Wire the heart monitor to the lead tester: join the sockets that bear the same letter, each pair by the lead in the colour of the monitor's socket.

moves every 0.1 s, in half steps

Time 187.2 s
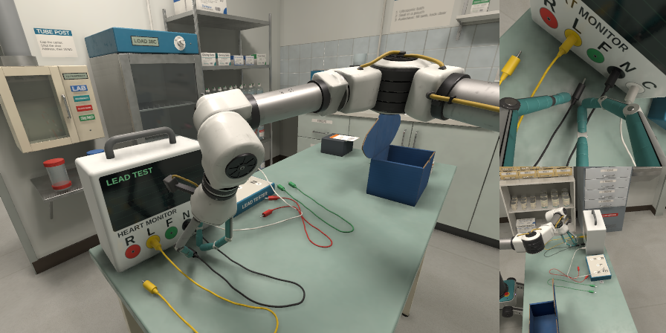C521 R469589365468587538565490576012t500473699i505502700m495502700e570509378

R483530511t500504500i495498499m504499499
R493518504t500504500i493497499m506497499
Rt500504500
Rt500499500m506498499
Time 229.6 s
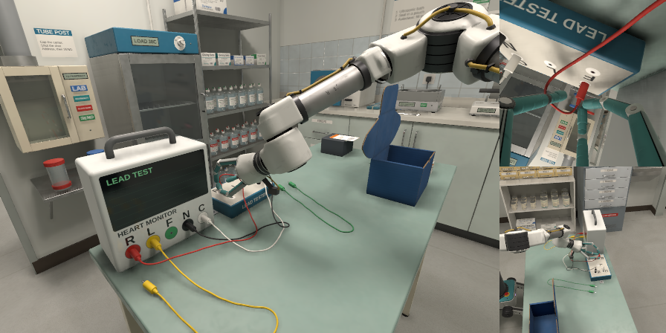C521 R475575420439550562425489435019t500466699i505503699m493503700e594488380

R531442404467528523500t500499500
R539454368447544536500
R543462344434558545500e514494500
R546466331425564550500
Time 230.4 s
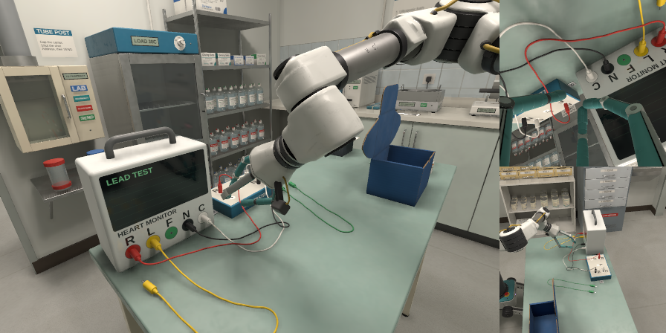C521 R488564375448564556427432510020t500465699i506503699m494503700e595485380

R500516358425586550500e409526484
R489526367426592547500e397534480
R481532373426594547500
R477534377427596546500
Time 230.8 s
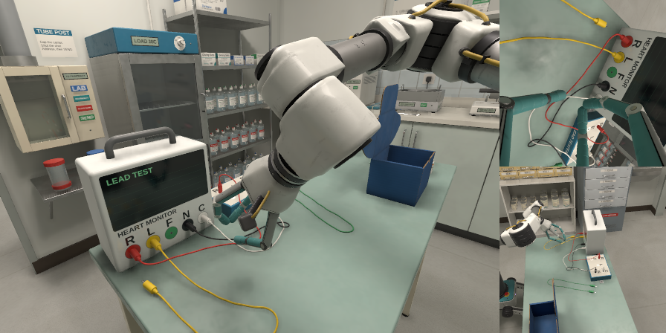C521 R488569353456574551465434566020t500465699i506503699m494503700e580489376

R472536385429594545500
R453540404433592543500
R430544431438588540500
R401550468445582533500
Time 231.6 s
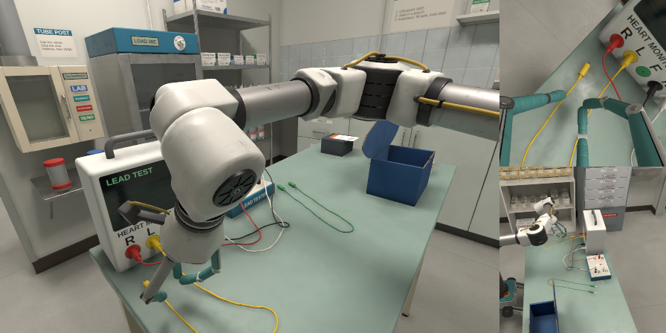C521 R465584336466587537556487582020t500465699i506503699m494503700e555510369

R474508504494510506500
hold
hold
hold
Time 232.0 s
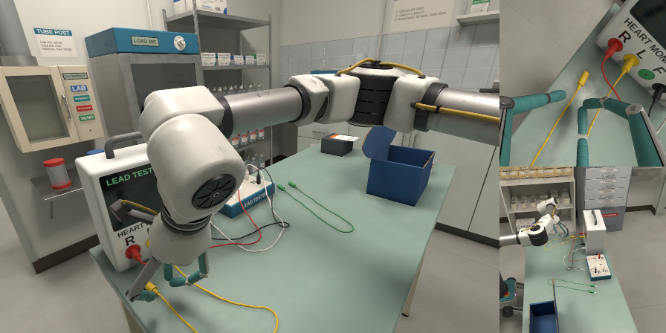C521 R461585337465587536560491580020t500465699i506503699m494503700e554512368

R483506511t500502500i498499500m503498499
R465516523t500504500i496498500m504498499
R450528534t500504500m504498500
R450534534t500504500
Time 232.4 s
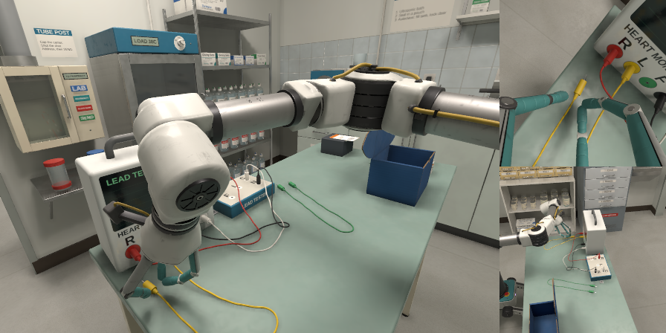C521 R456588340466587536559491580015t500469699i505502700m494502700e553513367

R462536526500502500500t500504500
R476532515t500504500
R487524506t500504500
R496512500t500504500
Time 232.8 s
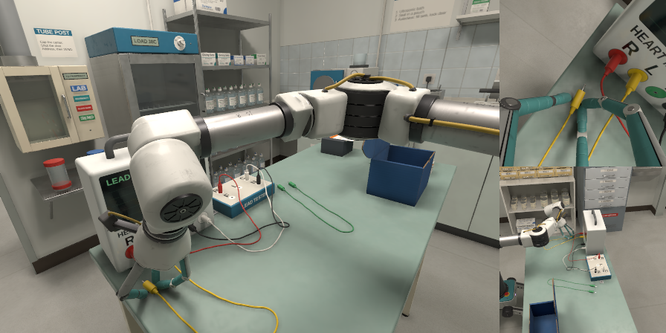C521 R452593343466587536560491579011t500474699i505502700m495502700e551517366

Rt500504500
Rt500504500i497499499
Rt500504500
Rt500504500
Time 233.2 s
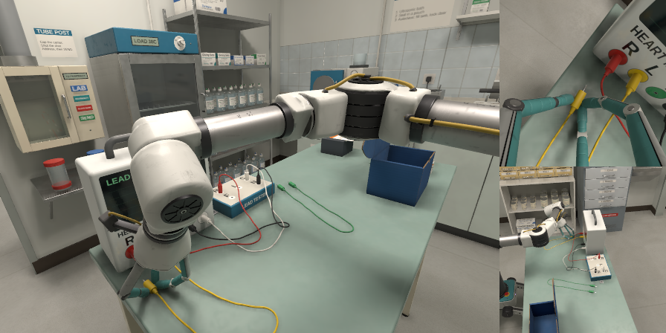C521 R452593343466587536560491579009t500478699i505502700m496502700e551517366

Rt500505499i490495496m510495496
Rt500517494i475487487m525486487
Rt500528488i462479476m538479476
Rt500531487i459478474m541478473
hold
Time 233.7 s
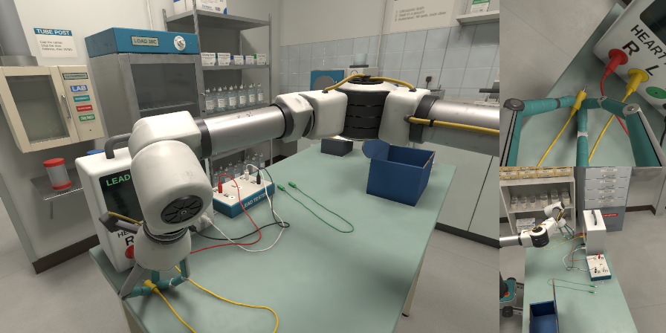C521 R452593343466587536560491579004t500482697i504501699m497501700e551517366

Rt500521493i468482482m532482481
R506486498503496498500t500518494i470484484m530483483
R517464501505492497500
R531434508513480491500e524450511
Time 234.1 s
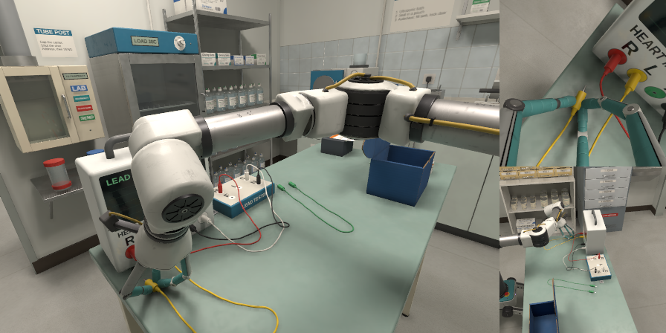C521 R453592344466587536559489580004t500482697i504501699m497502700e551516367

R547408518524464482500
R560394528538444471500
R571386538551428458500
R576384544560416452500
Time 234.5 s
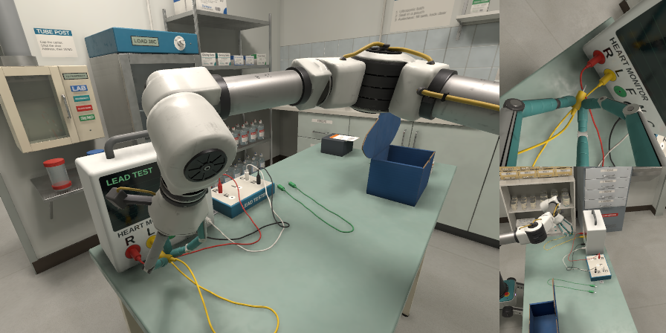C521 R461576348466584543534468589004t500482697i504501699m497502700e558503369

R579382547564410448500
R579386554564408445500
R574398564565410442500
R565422584564414440500
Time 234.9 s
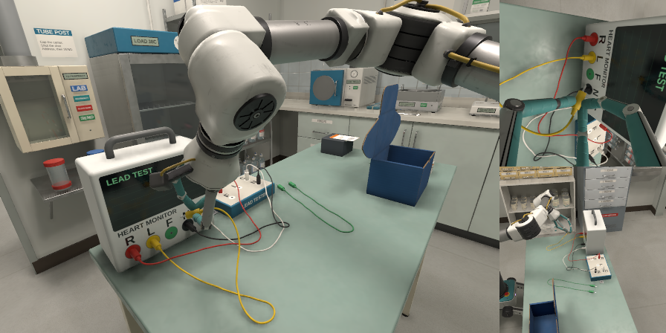C521 R473558358465576554477437574004t500482697i504501699m497502700e570488371

R554450608562420437500
R544478633559428436500
R534500654558434435500
R530514666557436433500e568500525
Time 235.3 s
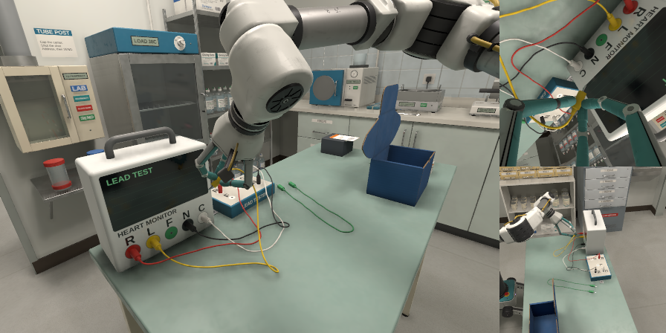C521 R481552379465568564431435532004t500482697i504501699m497502700e583483375

R527522670559438432500e560506523
R527524673559438432500t500520493i468483482m532482481e561504521
R527524673560438434500t500519494i470484484m530483483
R524530658553444438500
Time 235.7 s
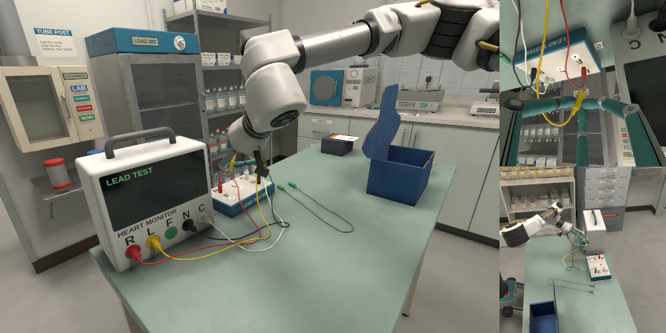C521 R485555407465559572408463486004t500482697i504501699m497502700e593483378

R521538629545452448500t500520493i468483482m532482481
R513552591535464459500t500524492i465481479m535480478
R505570556526474469500t500522493i467482481m534481480
R498578530518484479500t500519494i470484484m530483483
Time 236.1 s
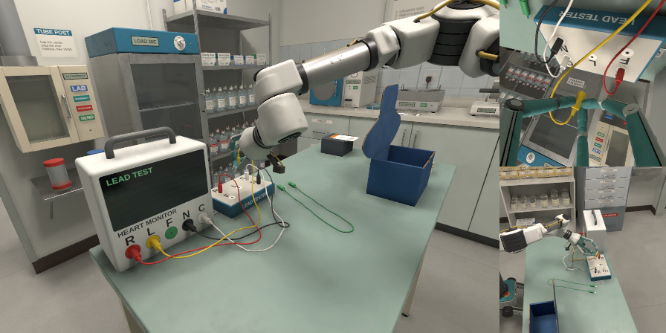C521 R488562426462552576409493460004t500482697i504501699m497501700e596487380

R494576513512488485500
R496558505509494492500
R498534501
hold
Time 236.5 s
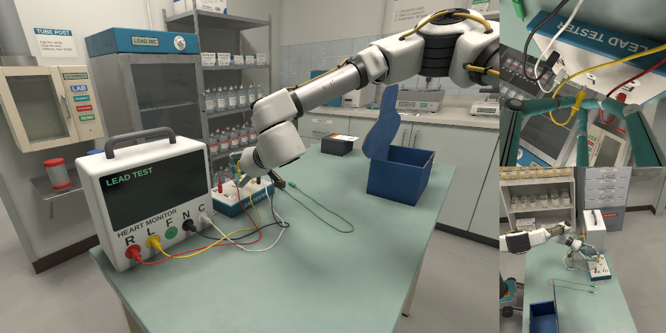C521 R487573428462550577411501455004t500482697i504501699m497501700e592491381

hold
hold
hold
hold
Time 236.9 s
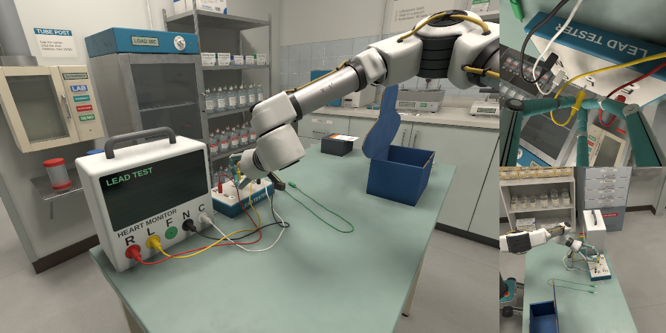C521 R487574428462550578411501455004t500482697i504501699m497501700e592491381

R500496496500498500500
hold
hold
hold
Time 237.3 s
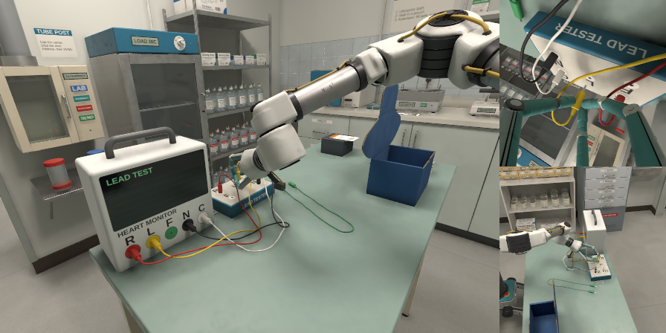C521 R487574428461550577411501455004t500482697i504501699m497501700e592491381

R501502497499500503500
R502510499496502505500
R502516499
R502520499
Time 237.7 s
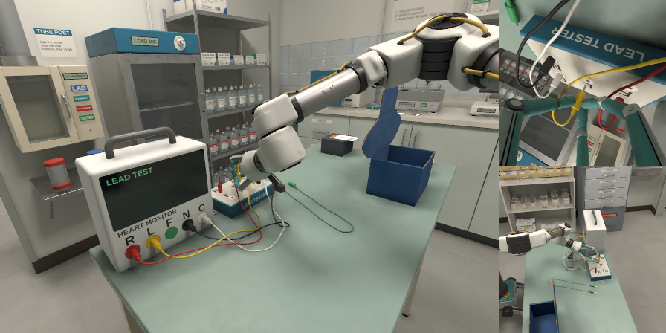C521 R487576428461551577411499455004t500482697i504501699m497501700e592492382

R501520497
R501520497
R501514497
hold
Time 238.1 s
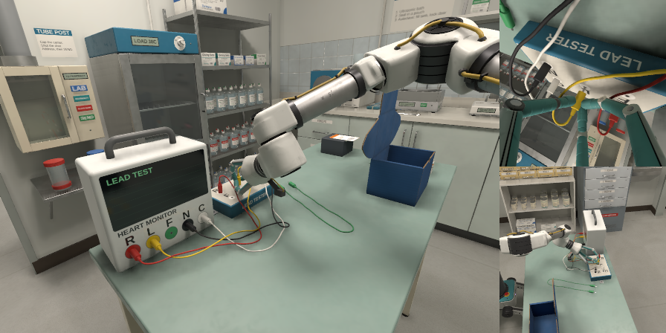C521 R487578428461551577411498455004t500482697i503501699m496501700e592494382

Rt500522492i467482481m534481480
R501504497t500526491i463480478m538479477
Rt500529489i460478474m541477473
hold
R501508497
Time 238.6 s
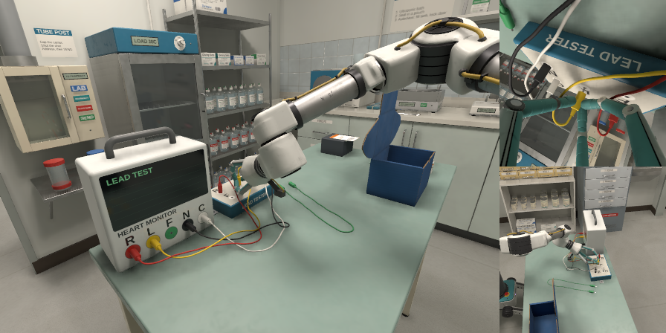C521 R487578428461551577411499455004t500482697i503501699m496501700e592494382

R501518497t500528489
R501526497
R501530497
R502526496i461478475
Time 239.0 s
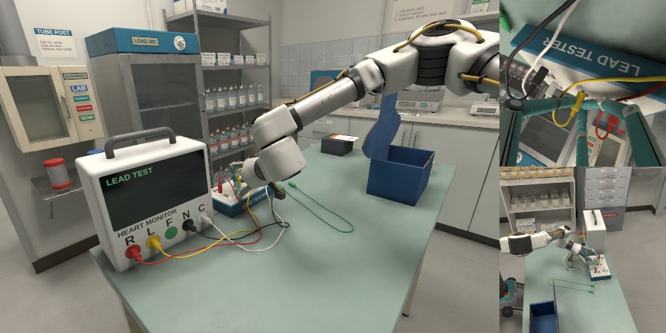C521 R487580428461550577411498455003t500483697i502501699m496501700e591495383

hold
R501514497
R499500498
R499494498
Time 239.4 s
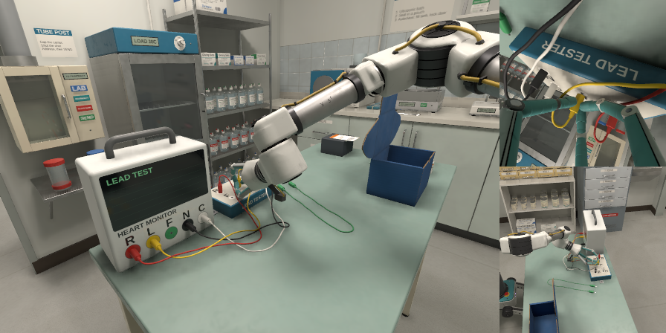C521 R487581428461550577411499455003t500483696i500501698m493501700e590496383

hold
hold
hold
Rt500488504i505502501m501502499
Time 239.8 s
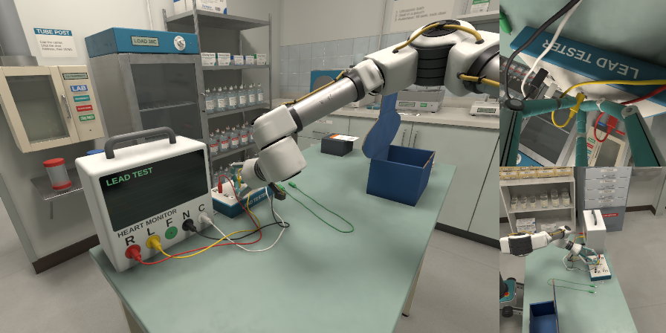C521 R487581428461551577411499455003t500483696i500501699m494501700e591495382

Rt500486504
Rt500484504m501502499
Rt500492502
Rt500503500
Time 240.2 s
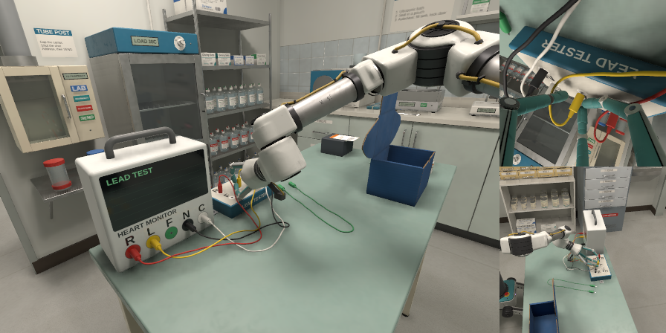C521 R487581428461551577411498455018t500467701i506503700m494503700e591495383

R501496497t500508499
hold
Rt500503499
hold
hold
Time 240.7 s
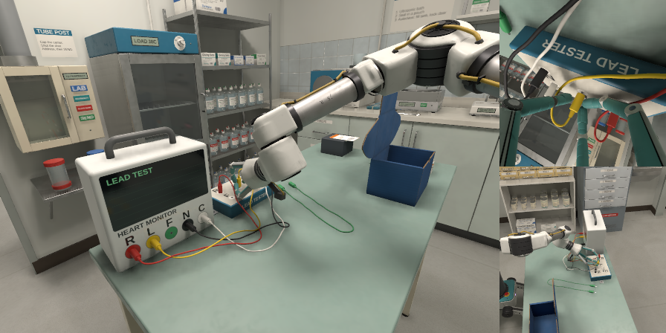C521 R487581428461551577411498455012t500475700i506503700m494503700e591495383

R499482498t500503500i497499500m503499500
R496468498t500505500i495498500m505497500
R497462499t500505500i495497500
R499468498t500501500i494497499m507497499
